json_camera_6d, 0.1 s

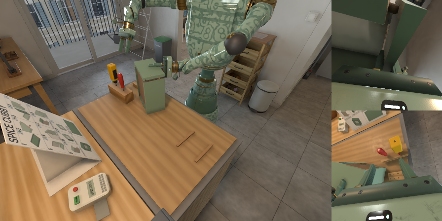R -259 -370 977, -27 94 21, -69 -34 64, 66. L -86 -244 909, -100 5 -5, 0 -73 -69, 16. Base. Camera 704, -1 -73 -68
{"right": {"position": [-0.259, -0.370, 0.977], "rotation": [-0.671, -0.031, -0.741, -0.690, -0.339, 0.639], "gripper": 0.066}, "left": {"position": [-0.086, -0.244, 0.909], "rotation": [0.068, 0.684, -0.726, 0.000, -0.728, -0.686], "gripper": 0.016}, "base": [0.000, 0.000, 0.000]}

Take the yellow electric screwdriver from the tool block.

{"right": {"position": [-0.277, -0.360, 0.978], "rotation": [-0.832, -0.077, -0.550, -0.471, -0.424, 0.773], "gripper": 0.066}, "left": {"position": [-0.086, -0.243, 0.911], "rotation": [0.068, 0.683, -0.727, 0.002, -0.729, -0.685], "gripper": 0.000}, "base": [0.000, 0.000, 0.000]}
